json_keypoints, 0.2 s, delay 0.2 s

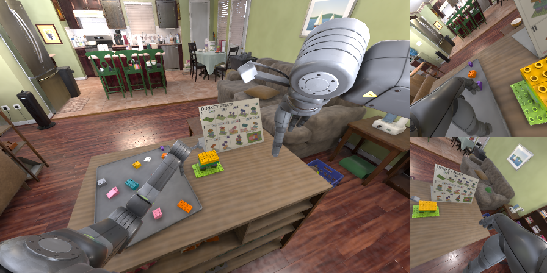R 437 7 427, 0 0 -100, 100 0 0, 96, tips 15 -12 123, 21 106 124, 4 106 125, -13 107 122, -28 104 102. L 506 402 64, 0 0 -100, -52 -85 0, 76, tips 15 -1 124, 24 -92 125, 7 -92 125, -10 -40 66, -21 -39 60. Base. Camera 72 39 661, 73 35 -59, 43 -90 0
{"right": {"points": [437.3, 7.3, 547.0, 379.0, 7.1, 427.1, 495.0, 7.0, 426.9], "thumb": [14.9, -12.0, 123.1], "index": [21.1, 105.6, 124.2], "middle": [3.9, 106.3, 125.3], "ring": [-12.5, 106.7, 121.6], "little": [-28.2, 104.3, 102.2]}, "left": {"points": [506.0, 402.0, 184.1, 480.5, 360.7, 64.3, 530.9, 442.6, 63.9], "thumb": [15.2, -1.1, 124.3], "index": [23.9, -92.3, 125.2], "middle": [6.6, -92.2, 125.0], "ring": [-9.8, -40.2, 65.9], "little": [-21.2, -39.0, 59.6]}, "base": [0.0, 0.0, 0.000]}

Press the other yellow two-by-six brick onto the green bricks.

{"right": {"points": [437.3, 7.5, 546.9, 379.1, 7.2, 427.0, 495.1, 7.1, 426.8]}, "left": {"points": [512.4, 392.7, 206.1, 485.6, 351.7, 85.7, 540.3, 435.2, 86.5], "thumb": [15.2, 1.0, 124.3], "index": [23.9, -94.3, 125.2], "middle": [6.6, -94.2, 125.0], "little": [-20.9, -38.9, 59.6]}}
